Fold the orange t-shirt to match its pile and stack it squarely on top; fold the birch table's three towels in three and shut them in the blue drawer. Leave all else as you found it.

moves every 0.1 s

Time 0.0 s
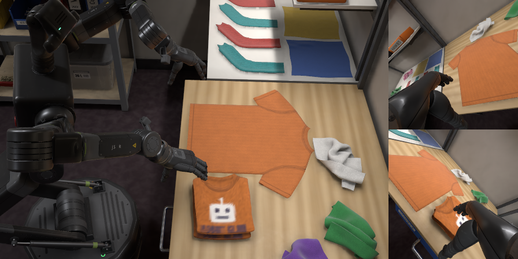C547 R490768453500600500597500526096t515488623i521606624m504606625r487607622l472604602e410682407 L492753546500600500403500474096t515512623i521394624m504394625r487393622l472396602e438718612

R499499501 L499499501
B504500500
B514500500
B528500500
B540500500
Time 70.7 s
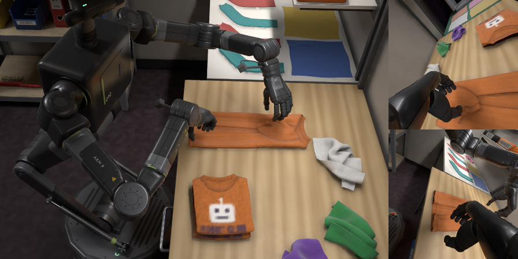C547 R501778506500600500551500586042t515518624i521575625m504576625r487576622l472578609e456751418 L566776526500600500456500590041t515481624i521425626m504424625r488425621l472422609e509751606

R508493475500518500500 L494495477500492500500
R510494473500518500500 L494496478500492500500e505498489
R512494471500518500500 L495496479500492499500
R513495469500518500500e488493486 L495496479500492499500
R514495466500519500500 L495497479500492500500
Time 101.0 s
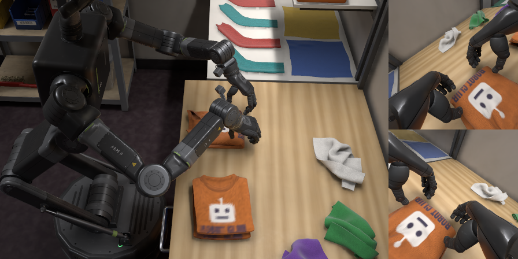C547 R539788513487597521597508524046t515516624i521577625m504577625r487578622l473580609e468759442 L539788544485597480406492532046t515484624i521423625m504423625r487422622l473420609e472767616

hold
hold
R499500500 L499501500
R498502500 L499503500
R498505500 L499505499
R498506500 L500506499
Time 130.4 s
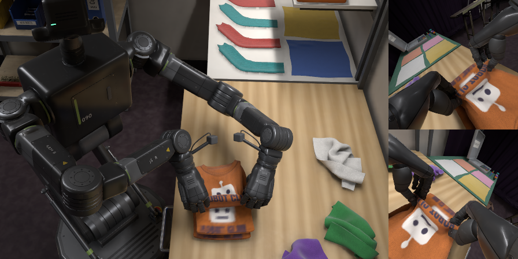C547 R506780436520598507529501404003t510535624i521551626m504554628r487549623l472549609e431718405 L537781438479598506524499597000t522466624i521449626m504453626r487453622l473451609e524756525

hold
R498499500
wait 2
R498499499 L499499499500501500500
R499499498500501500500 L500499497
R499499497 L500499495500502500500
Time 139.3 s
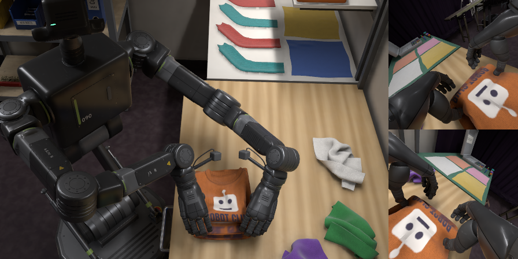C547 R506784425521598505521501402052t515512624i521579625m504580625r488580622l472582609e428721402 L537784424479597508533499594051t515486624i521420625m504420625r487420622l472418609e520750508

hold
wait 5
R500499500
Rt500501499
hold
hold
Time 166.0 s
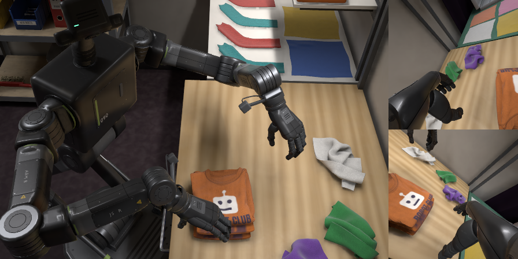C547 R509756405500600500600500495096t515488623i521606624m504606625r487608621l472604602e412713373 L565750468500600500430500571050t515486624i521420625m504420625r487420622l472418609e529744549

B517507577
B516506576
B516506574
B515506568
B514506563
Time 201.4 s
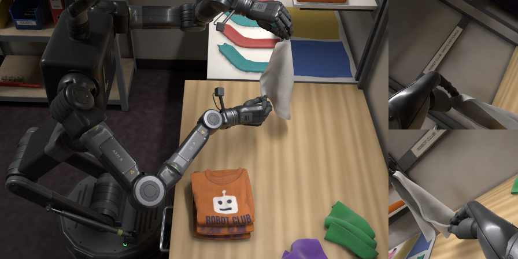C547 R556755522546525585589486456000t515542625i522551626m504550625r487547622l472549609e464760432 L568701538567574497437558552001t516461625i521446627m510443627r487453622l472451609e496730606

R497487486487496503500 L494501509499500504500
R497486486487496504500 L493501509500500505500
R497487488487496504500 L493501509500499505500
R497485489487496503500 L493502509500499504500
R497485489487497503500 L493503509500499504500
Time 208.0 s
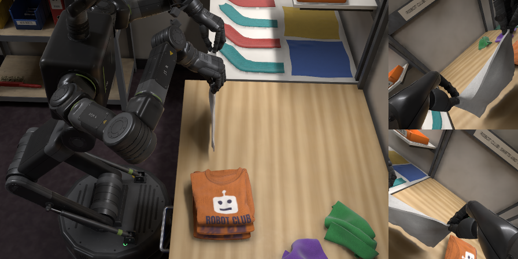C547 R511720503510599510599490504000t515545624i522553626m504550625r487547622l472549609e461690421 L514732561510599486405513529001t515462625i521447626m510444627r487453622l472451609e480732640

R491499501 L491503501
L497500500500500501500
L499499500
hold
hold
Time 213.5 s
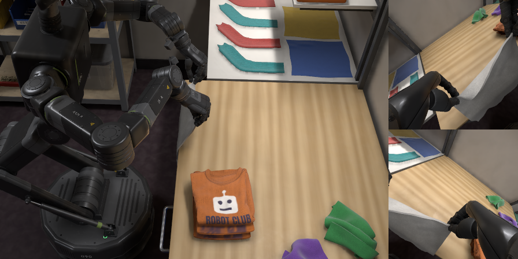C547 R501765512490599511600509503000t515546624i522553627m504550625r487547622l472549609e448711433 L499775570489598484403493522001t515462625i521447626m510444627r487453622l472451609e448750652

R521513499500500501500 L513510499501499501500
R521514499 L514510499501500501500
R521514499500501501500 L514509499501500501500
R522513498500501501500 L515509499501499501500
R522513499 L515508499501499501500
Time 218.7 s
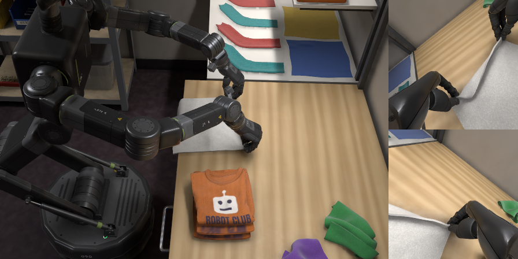C547 R543792507487599511599513502000t515546624i522553627m504550625r487547622l472549609e462726453 L533793565486598490403488519001t515462625i521447626m510444627r487453622l472451609e461754631

L504499500
L506499500
L507499500
R498499499 L506499500
L505499500
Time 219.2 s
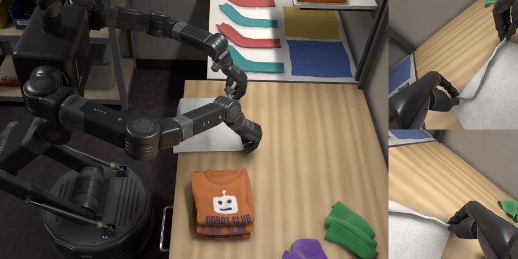C547 R543792507487599511599513502000t515546624i522553627m504550625r487547622l472549609e462726453 L536793565485598490403488520001t514462625i521447626m510444627r487453622l472451609e462753629

L504499500
hold
hold
hold
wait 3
R497496500500500499500 L498497500500500499500e500497502
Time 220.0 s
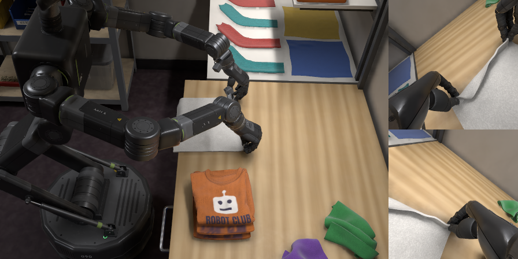C547 R542792507487599511599513502000t515546624i522553627m504550625r487547622l472549609e462726453 L537793565486598490403488519001t514462625i521447626m510444627r487453622l472451609e462753628

R495492500500500498500 L497495500500501497500
R491487500500501496500e496490491 L495493500500502495500
R488485501500501495500 L494492500500502495500
R486484501500501494500 L492491500499502494500
R484486501500500494500 L491492500499503493500
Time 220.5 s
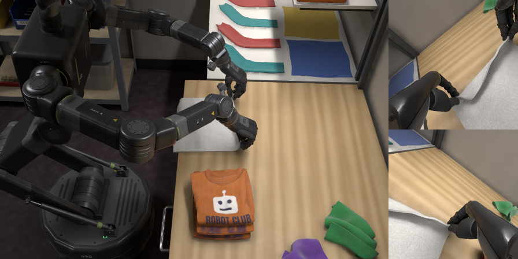C547 R539786507494599511600506501000t515546624i522553627m504550625r487547622l472549609e459722448 L535790565493599490403495522001t515462625i521447626m510444627r487453622l472451609e460752632

R483490500499500493500 L490495500500503492500
R482494500499501492500 L489496500500503491500
R479498500499501491500 L486498500500502491500
R478499500499501490500 L485498500500502491500
R477500501499501489500 L484499499500502490500
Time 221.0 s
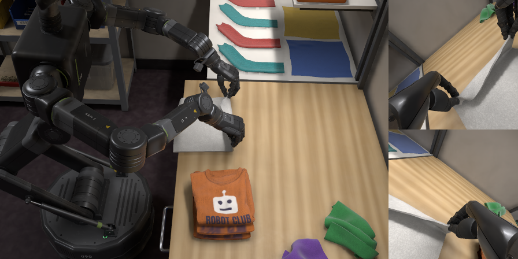C547 R530784507509599509600491500000t515545624i522553626m504550625r487547622l472549609e454722439 L530789565508599490404510526001t515462625i521447626m510444627r487453622l472451609e455755639

R477500501499501489500e490505487 L484499500501502490500
R477500501498501489500 L484500500501502491500
R478500501498501490500 L485500501501502491500
R480503501499501490500 L486501501501502492500
R481506500499501490500 L485503500501501493500
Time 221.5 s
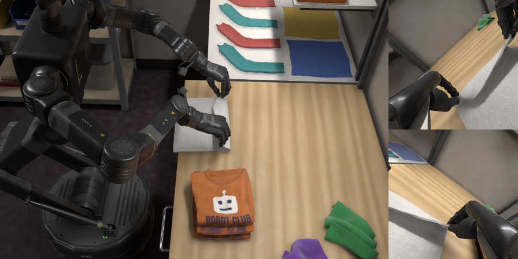C547 R520784507528596507596472498000t515545624i522553626m504550625r487547622l472549609e449727434 L523789565523597491408525530001t515462625i521447626m510444627r487453622l472451609e449760645

R482511500499500491500 L486505500501501493500
R482513501499500491500 L487506500500501493500e489506507
R484514500499501491500 L488507500500501493500
R486514500499501492500 L489506500501501494500
R489512500499501493500 L491506500501501495500
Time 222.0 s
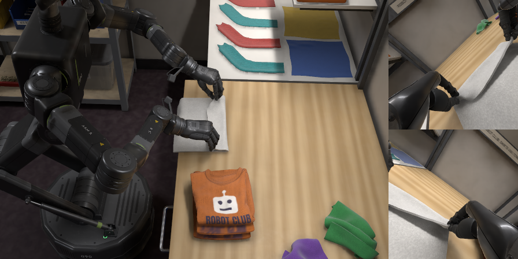C547 R513790507543590505590457498000t515545624i522553626m504550625r487547622l472549609e446735432 L518792565534594492412535531001t515461625i521447627m510443627r487453622l472451609e443763648

R492508500499500495500e499508502 L494504500
R496504501 L496502500500500498500
R498501501500500499500
hold
R499499500
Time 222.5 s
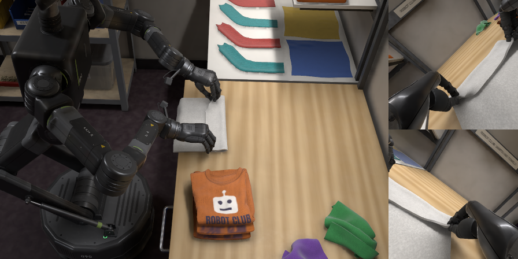C547 R511793507547588504588453498000t515545624i522552626m504550625r487547622l472549609e445738432 L516794565537592492413538532001t515461625i521447627m510443627r487453622l472451609e442765648

hold
Rt506538477i496475488m501491495r500502500l500502500 Lt506457475i497526487m495516491r500498500l500498500
R499498500t503516491i498491496m501502499r500509501l499508501 Lt503478489i499510495m495506496r500489501l499491501
Rt500489499i499511500m501514500r500519501l499519501 Lt501504498i500491500m496493498r500485501l499480501
Rt500480500i499516500m501517501r500516500l500520500 Lt501515500i499486500m498487499r500484500l500479500
Rt501477501i499519499m501517501r501509499 Lt501516500i499483499m498487499r501491499l501487499
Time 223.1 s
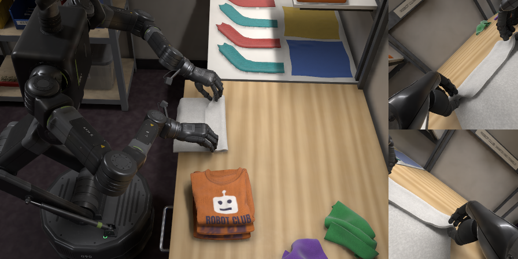C547 R511793507547588504588453498017t515532624i521564626m504564625r487564622l471568610e445738432 L516794565537592492413538532019t515469624i521436626m505434626r487437622l472431610e442765648

Rt500485501i499510499m500509501r500507499l501506499 Li500489498m498492499r500491499l501495499
Rt500495500i500502499m500503500 Lt500504500i500497499m499499499
Lm500501500
R498499500t500501500m500499500 L498499500t500499500
Ri500499500
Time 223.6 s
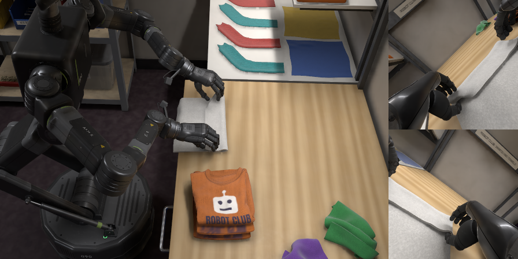C547 R511793507547588504588453498031t515524624i521570625m504570625r487570621l472571609e445738432 L516794565537592492413538532031t515476624i521430625m504430625r487430621l472429609e442765648

R497499500 L497498501
R497498500 L497498501
L497498500
R498498500 L497498500
R498498500 L497498500
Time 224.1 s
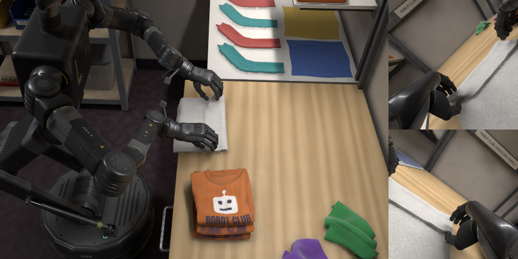C547 R510793507547588504588453498031t515524624i521569625m504569625r487570621l472571609e445738432 L515793565537592492413538532031t515476624i521430625m504430625r487430621l472429609e441765648

R497498500 L497498500
hold
R498499500 L498498500
R498499500
hold
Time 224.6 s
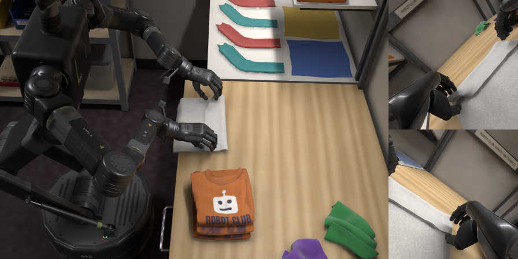C547 R509792507547588504588453498031t515524624i521569625m504569625r487570621l472571609e445738431 L514793565537592492413538532031t515476624i521430625m504430625r487430621l472429609e441765649

hold
hold
R497493501500500499500 L496493501499500499500
R493486501500500498500 L493485501499499498500
R489480501500500497500 L489479501499498497500
R485479501499500496500e497493494 L486478502499497495500
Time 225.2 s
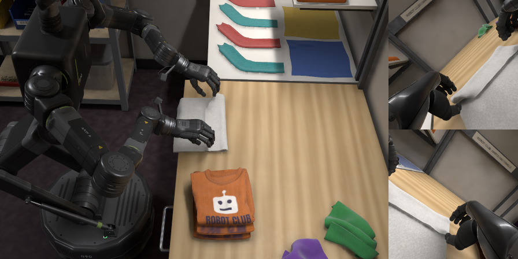C547 R507788507549587504587451498031t515524624i521569625m504569625r487570621l472571609e444737430 L512788566540591492414540530031t515476624i521430625m504430625r487430621l472429609e440764650

R480485501499499493500e496499496 L481485502497497492500
R476494501499498490500e493507496 L476493503496497489500
R473501501499498488500e492515497 L471500503495498487500
R471501501499498487500 L468500503494498486500
R470501501498498487500 L467501503494498486500e467514508
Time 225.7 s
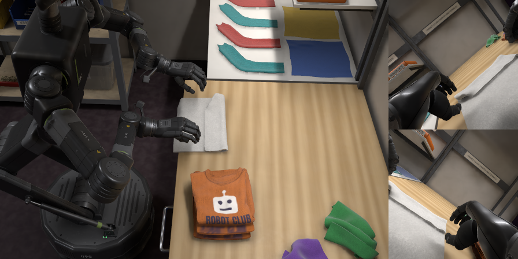C547 R494784507565576504576435501031t515524624i521569625m504569625r487570621l472571609e440741429 L499784567559580487423560522031t515476624i521430625m504430625r487430621l472429609e429770654

R471501501498498486500 L468501503494497486500e467513507
R473502501499498486500 L470502503494497486500e468512505
R476503501500498487500 L472503502494498486500
R479504500500498488500 L476504502496499485500
R481507500500498489500 L478507502497499485500
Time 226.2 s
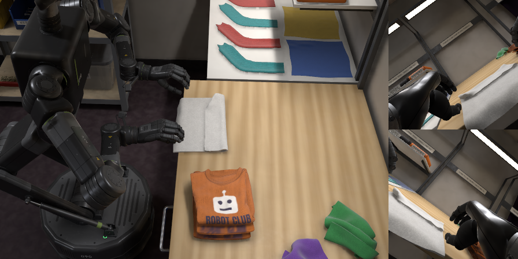C547 R482785507580560506560420504031t515524624i521569625m504569625r487570621l472571609e436750429 L486785568577561483440579513031t515476624i521430625m504430625r487430621l472429609e413775656

R482510500501498489500e484522499 L479512502497500485500
R483514500501497489500e479525499 L480516501496500485500
R484517499501497488500e478525500 L481520501497500485500
R485519499501497489500e484521503 L483521501497500485500
R487520500501498490500e486520505 L485522501497500486500
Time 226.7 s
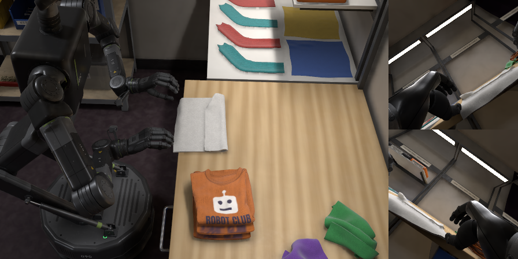C547 R474792507590543511543410505031t515524624i521569625m504569625r487570621l472571609e428761429 L476793569590539480462592508031t515476624i521430625m504430625r487430621l472429609e403779655

R490518500501498491500e486519505 L488520501497500488500
R493515500501499493500e489514505 L491516500498500491500
R495512500501499495500 L494513500498500493500
R498506500500499497500 L497507500499500496500
hold
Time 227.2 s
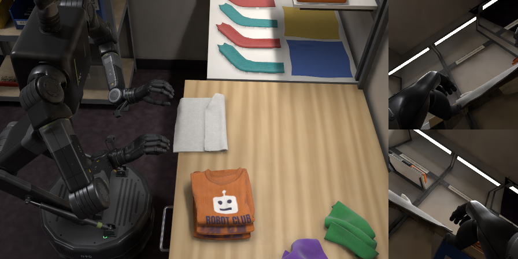C547 R471798507593534513533406505031t515524624i521569625m504569625r487570621l472571609e423767431 L473799569594526479474597505031t515476624i521430625m504430625r487430621l472429609e401783651

R501500500500500500500
hold
hold
R500499500
hold
L502500500
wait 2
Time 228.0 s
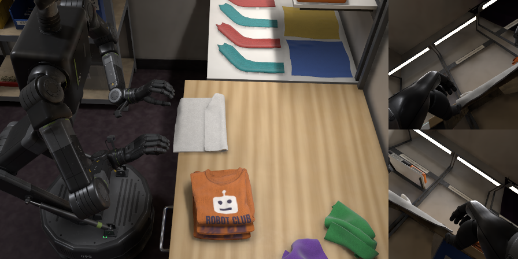C547 R471798507593534513533406505031t515524624i521569625m504569625r487570621l472571609e423767431 L473799569594526479474597505031t515476624i521430625m504430625r487430621l472429609e401783651

hold
L501492504501501502500t500503500i500497500m500497500r500497500l500496500
L503484508501501505500t500509500i500491500m500491500r500491500l500491500
L505476512502502508500t500514500i500486500m500486500r500486500l501487500
L506472515502503510500t500517500i500484500m500484500r500484500l500484499
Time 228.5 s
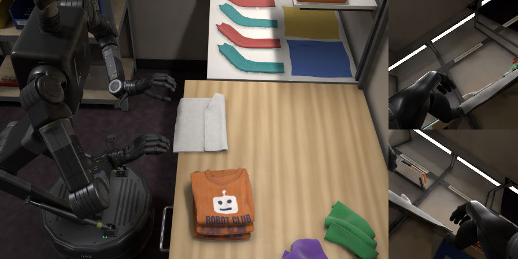C547 R471798507593534513533406505031t515524624i521569625m504569625r487570621l472571609e423767431 L474793572591534478467594508052t515487624i521419625m504419625r487419622l472417610e401778656

L508474516501504511500t500512500l500489499
L511479515498505512500r500494500
L514484513495506511500
L517486513494507511500
L520488512493507511500
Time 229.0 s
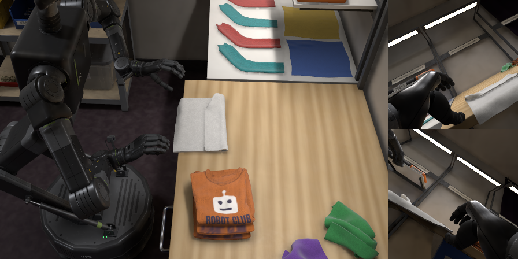C547 R471798507593534513533406505031t515524624i521569625m504569625r487570621l472571609e423767431 L480784579580550466450586507070t515496624i521411625m504411625r487410622l472409608e404763668

L522489512493506511500
L524490511493506512500
L525490511493507512500
L527491510493507511500
L527493508493506511500
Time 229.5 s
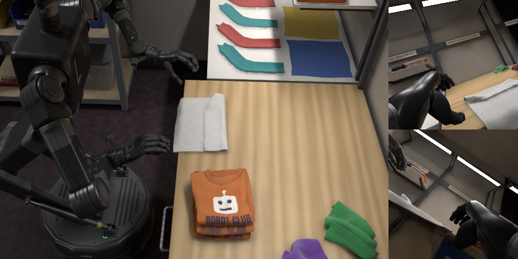C547 R471798508593534513533406505031t515524624i521569625m504569625r487570621l472571609e423767431 L492780584564559451434575504070t515496624i521411625m504411625r487410622l472409608e408751674

L528494506493506511500
L527495505494507511500
L527496505494507512500
L527497503494507511500
L526499500497508510500
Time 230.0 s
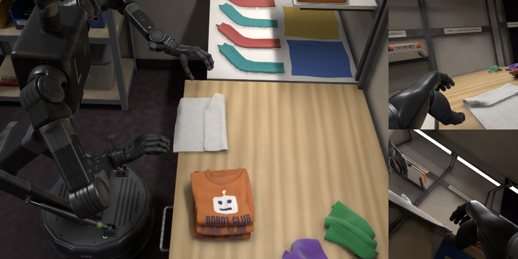C547 R471798508593534513533406505031t515524624i521569625m504569625r487570621l472571609e423767431 L505779585545564438421561505070t515496624i521411625m504411625r487410622l472409608e413747674

L525501498500510508500
L525502496502512507500
L525505494503513506500
L526507492504513506500
L526509490504513507500
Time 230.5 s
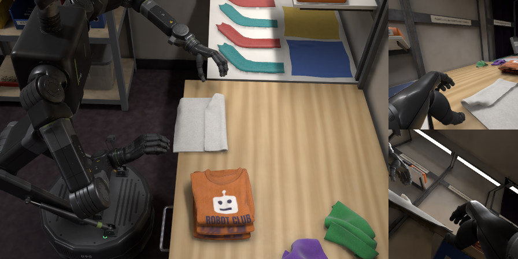C547 R472798508593534512533406505031t515524624i521569625m504569625r487570621l472571609e423767431 L517782582523570433417551525070t515496624i521411625m504411625r487410622l472409608e428743670

L527511488504513507500
L526512487503512506500e535500477
L524513486503511506500e532505475
L521513486503510505500
L517510488503508504500
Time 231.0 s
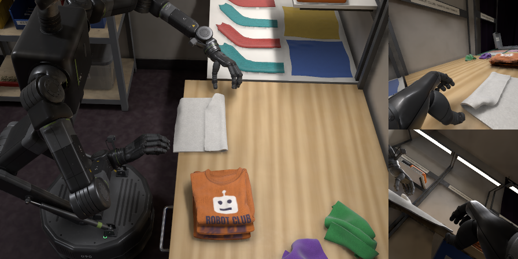C547 R472798508593534513534406505031t515524624i521569625m504569625r487570621l472571609e423767431 L529789576501575434420540544070t515496624i521411625m504411625r487410622l472409608e445742659

L512507491502506503500
L506503495
hold
hold
hold
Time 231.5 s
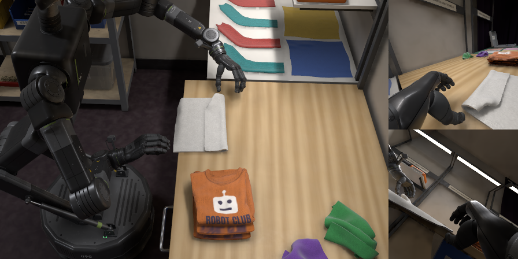C547 R472798508593534513533406505031t515524624i521569625m504569625r487570621l472571609e423767431 L531790574497576435421538548070t515496624i521411625m504411625r487410622l472409608e450742654

hold
hold
L498498500
hold
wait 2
L500500497498499500500
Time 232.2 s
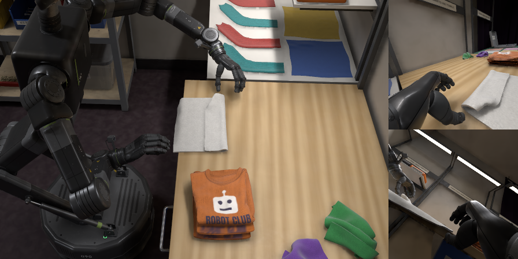C547 R472798507593534513533406505031t515524624i521569625m504569625r487570621l472571609e423767431 L531790574497576435421538547070t515496624i521411625m504411625r487410622l472409608e450742654

L501501495497498501500
L502502491495497501500
L502502489493496501500
L502503487493496501500
L502502486494497500500
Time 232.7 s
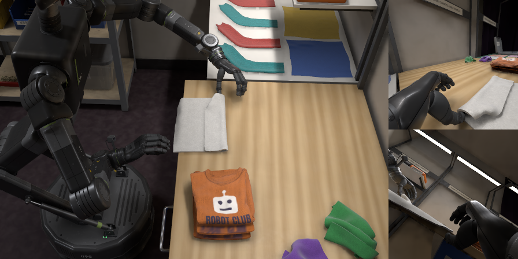C547 R472798507593534513534406505031t515524624i521569625m504569625r487570621l472571609e423767431 L532792569500569428417541539070t515496624i521411625m504411625r487410622l472409608e449747652

L501501485495498500500
L500501486
L499500490498499500500
L499499492498500500500
hold
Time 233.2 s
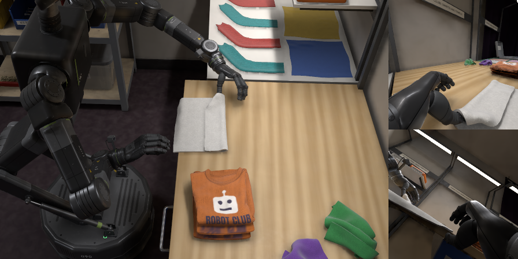C547 R472798507593534513533406505031t515524624i521569625m504569625r487570621l472571609e423767431 L533792563501565424417543536070t515496624i521411625m504411625r487410622l472409608e450751649

L499499499
hold
L499499500
hold
L498499500500500499500
L495499499
L491499499499499497500
L487498499499499496500
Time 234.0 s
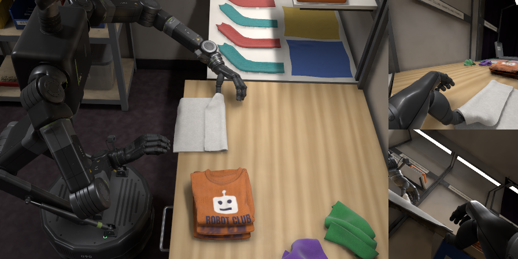C547 R472798507593534513533406505031t515524624i521569625m504569625r487570621l472571609e423767431 L531792563502565424418544535070t515496624i521411625m504411625r487410622l472409608e449753650

L483498500499499496500
L482496500499499495500
L480497500500499494500
L479497500501499492500
L480497501501498492500
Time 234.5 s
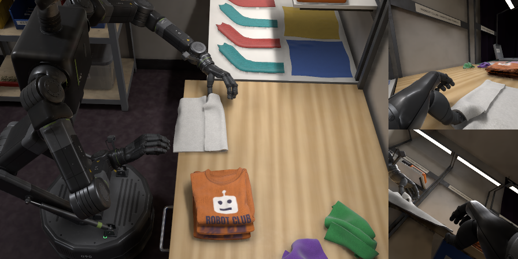C547 R472798507593534513533406505031t515524624i521569625m504569625r487570621l472571609e423767431 L523791563510564424422552534070t515496624i521411625m504411625r487410622l472409608e441756655

L480497501501497492500
L480497501500497491500
L480496502500497491500
L482496503501496492500
L484495504501496493500
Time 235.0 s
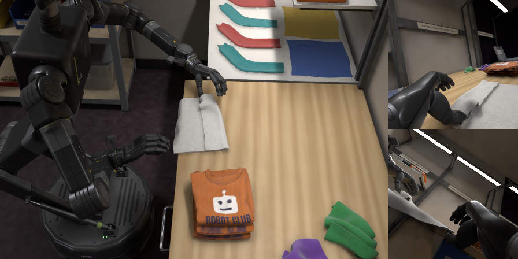C547 R472798507593534513533406505031t515524624i521569625m504569625r487570621l472571609e423767431 L513790564524563426428563530070t515496624i521411625m504411625r487410622l472409608e429763659

L486496504501497494500
L489497504500498495500
L493497502500499496500
hold
hold
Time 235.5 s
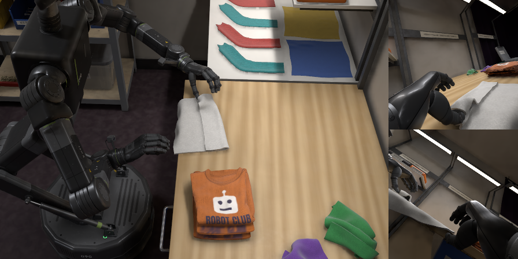C547 R472798507593534513533406505031t515524624i521569625m504569625r487570621l472571609e423767431 L509788566532561428432568528070t515496624i521411625m504411625r487410622l472409608e422767660

hold
hold
hold
hold
L497493504502499500500t500494500i500506500m500506500r500506500l500505501
